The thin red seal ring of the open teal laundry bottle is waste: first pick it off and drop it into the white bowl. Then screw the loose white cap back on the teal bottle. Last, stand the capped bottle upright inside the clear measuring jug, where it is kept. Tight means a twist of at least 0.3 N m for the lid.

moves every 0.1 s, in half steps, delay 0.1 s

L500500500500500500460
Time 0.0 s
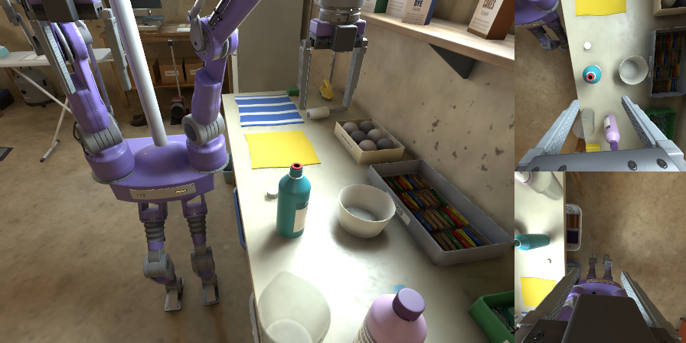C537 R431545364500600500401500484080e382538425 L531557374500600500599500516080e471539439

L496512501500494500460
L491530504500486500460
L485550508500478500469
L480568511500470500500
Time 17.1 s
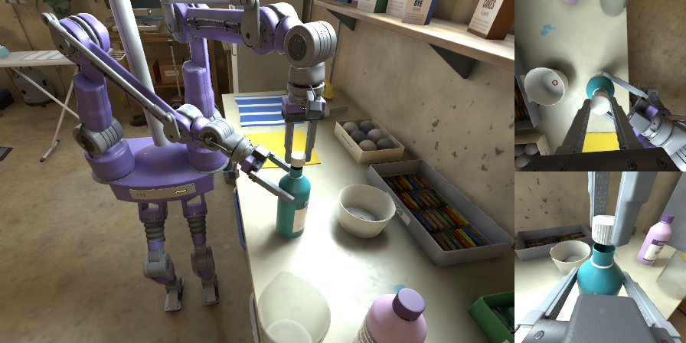C537 R525613377582541461457500410080e391538432 L522592378500600500401500486035e453531456

R500500500500500500460 L500508500
R500500500500500500460 L499510502
R500500500500500500490 L499510502
R500500500500500500490 L500510500
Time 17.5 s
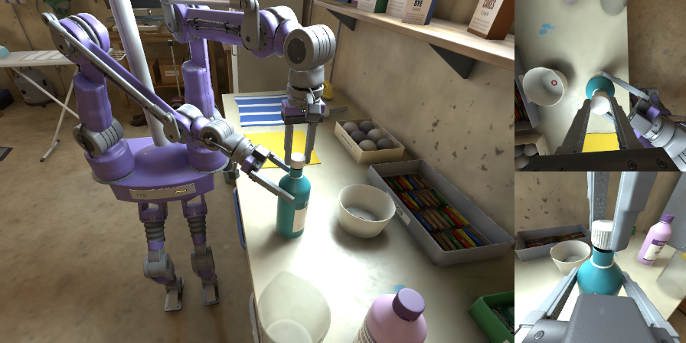C537 R525613377582541461457500410078e391538432 L522594379500600500401500486035e453531457

R500500500500500500490 L500510500
L500512500
L500512500
L500510500
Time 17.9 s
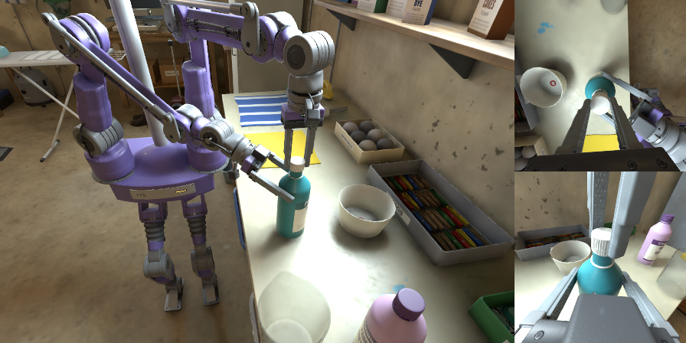C537 R525613377582541461457500410078e391538432 L522597379500600500401500486035e453531457

L500510500
L500510500
L500510500
L500508500
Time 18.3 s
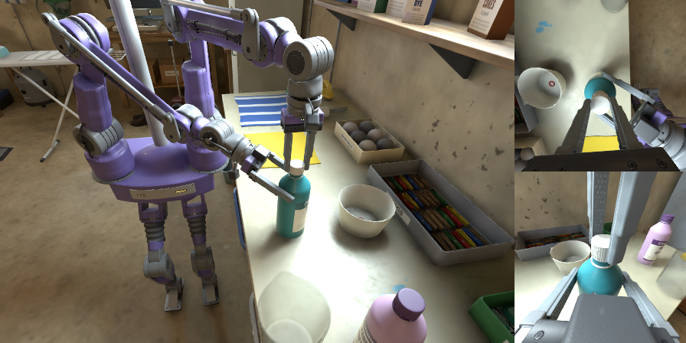C537 R525613377582541461457500410078e391538432 L522599379500600500401500486035e453531457

hold
hold
L500500500500510500500
L500502500500528500500
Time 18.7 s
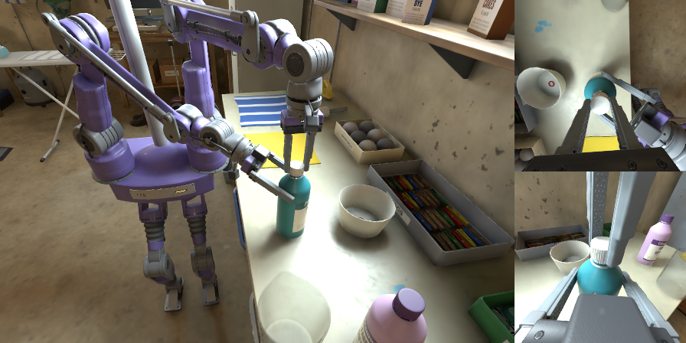C537 R525613377582541460457500410078e391538432 L522599379500600500401500489035e453531457

L500502500500550500500
L500502500500572500500
L500502500500584500500
L500504500502588500500
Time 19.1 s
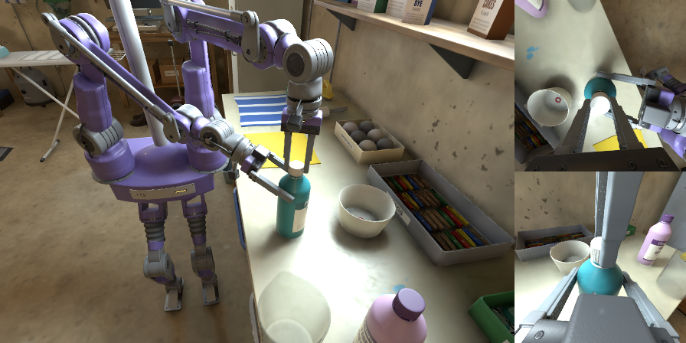C537 R525613377582541460457500410078e391538432 L522599379500600500408500538035e453531457

L500504500502590500500
L500504500500590500500
L500502500500590500500
L500502500502590500500
